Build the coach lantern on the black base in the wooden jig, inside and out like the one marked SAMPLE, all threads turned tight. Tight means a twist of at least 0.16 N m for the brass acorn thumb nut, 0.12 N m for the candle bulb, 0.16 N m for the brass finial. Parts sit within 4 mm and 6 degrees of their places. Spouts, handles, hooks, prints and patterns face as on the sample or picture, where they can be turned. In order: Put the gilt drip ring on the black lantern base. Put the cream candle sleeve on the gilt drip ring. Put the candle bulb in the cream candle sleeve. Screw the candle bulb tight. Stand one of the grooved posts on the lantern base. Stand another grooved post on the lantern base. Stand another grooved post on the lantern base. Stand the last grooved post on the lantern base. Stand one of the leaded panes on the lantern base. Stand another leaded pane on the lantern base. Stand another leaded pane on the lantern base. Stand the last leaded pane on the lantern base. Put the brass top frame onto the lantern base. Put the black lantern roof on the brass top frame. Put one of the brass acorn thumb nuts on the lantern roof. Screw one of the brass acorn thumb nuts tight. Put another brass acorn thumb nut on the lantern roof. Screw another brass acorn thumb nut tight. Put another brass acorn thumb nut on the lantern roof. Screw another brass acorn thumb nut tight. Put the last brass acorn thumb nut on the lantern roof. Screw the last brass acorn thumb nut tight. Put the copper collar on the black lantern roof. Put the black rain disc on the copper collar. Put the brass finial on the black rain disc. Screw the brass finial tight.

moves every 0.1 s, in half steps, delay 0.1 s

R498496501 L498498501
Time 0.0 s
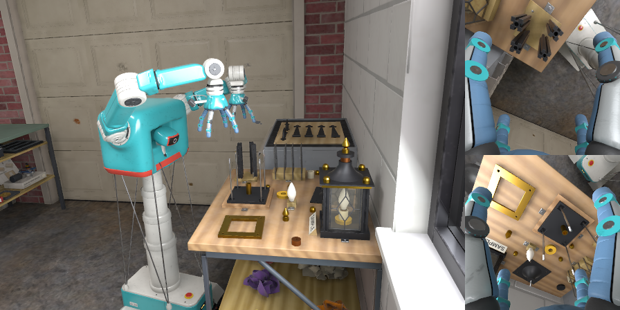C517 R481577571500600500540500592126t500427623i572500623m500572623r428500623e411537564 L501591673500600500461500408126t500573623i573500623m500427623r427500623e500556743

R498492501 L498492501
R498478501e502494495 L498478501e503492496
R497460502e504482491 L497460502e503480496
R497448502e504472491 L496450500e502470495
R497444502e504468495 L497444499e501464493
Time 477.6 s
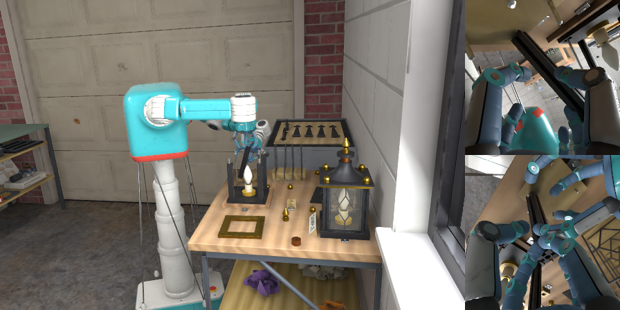C517 R508620660499600501596502471052t500472623i503500623m500538623r494500622e508563587 L507637668452549427587523458058t500527623i525500622m500456623r451500624e473605745

R535516460496524496500i505500500 L530510476
R531518456496522498500i507500501 L528510470
R536518469496508498500i507500501 L532510478
R545518485496494498500i502500499 L535510489r499500500
R550518498496486496500i498500499 L538510497
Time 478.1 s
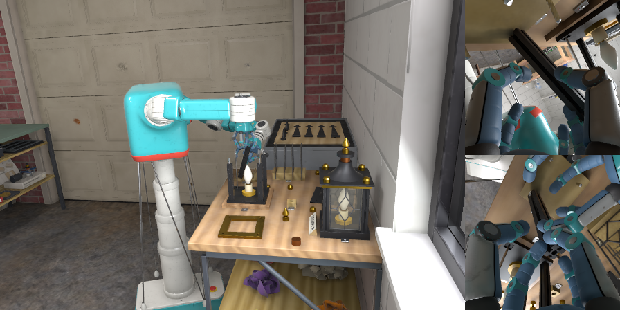C517 R507620658498600502593502463052t500472623i510500623m500538623r498500620e507563583 L507637667452547426588523458058t500527623i525500622m500456623r453500624e473606744

R550514502496486496500i497500501 L542510501
R545512489498500496500i493500499 L538510495
R540512477498516496500i494500499 L535510485
R537514465498524496500i499500501 L532508476
R533514458496522496500 L528508470
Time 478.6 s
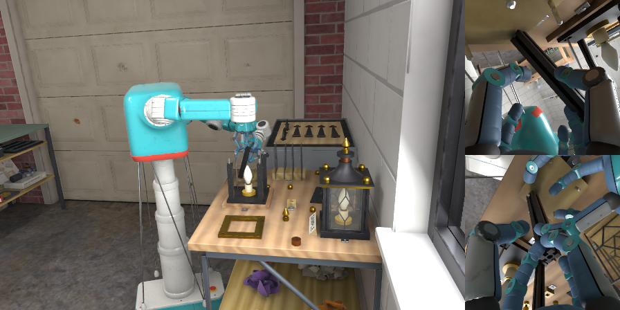C517 R508621659498600502594502465052t500472623i507500623m500538623r496500621e508564585 L507637667452547426587523458058t500527623i525500622m500456623r452500624e473605744

R536516469496508496500i498500501 L532510478
R545518483496494496500i494500499 L535510487
R548518496496486498500i491500497 L540510497
R550516498494488496500i491500497 L542510501
R545516485496500496500i494500497 L538510495
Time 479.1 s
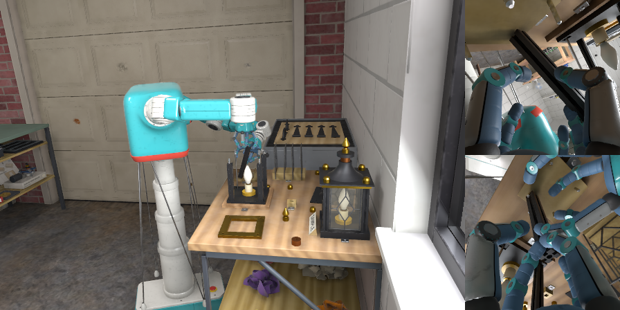C517 R508621659498600502595502470052t500472623i504500623m500538623r495500621e508564585 L507637667452547426588523458058t500527623i525500622m500456623r452500624e473605744

R538514473498516496500i499500498 L535510485
R535516460496524496500i503500499 L532508476r501500500
R533516456496524496500i505500500 L530508470
R538516469496510496500 L532510478
R545516485496494498500i497500499 L535512487
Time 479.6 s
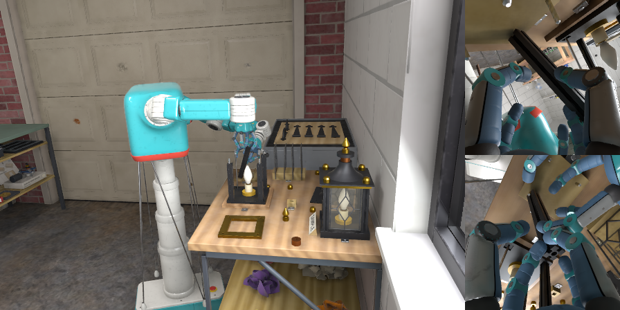C517 R507620658499600502592502461052t500472623i512500624m500538623r498500620e507564583 L507637667452547426588523458058t500527623i525500622m500456623r454500624e474605744

R550516496496486498500i492500499 L540512497
R550514500496486496500i493500499 L542510501
R545512487496500494500i493500499 L539510493
R540514473496516496500i494500499 L535510485
R537514463498524496500i498500501e494492475 L532510476
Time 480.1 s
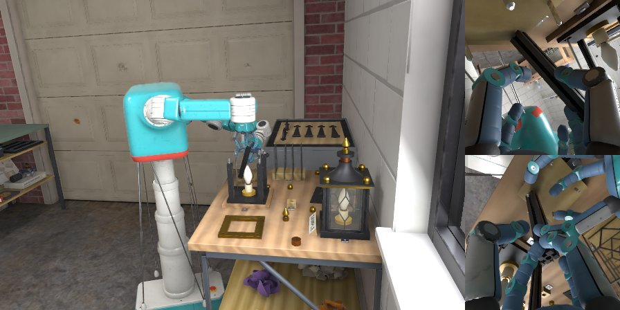C517 R508621659499600501595502469052t500472623i505500622m500538623r495500621e508564586 L507637667452548427587524458058t500527623i525500622m500456623r451500625e474605744

R533516456498522496500i500500502 L530510470e502498478
R539516467496508498500i500500501 L532510476
R545518483494494498500i498500498 L537510487
R550520496494486496500i499500498 L540512497
R550518498496486496500 L542512501
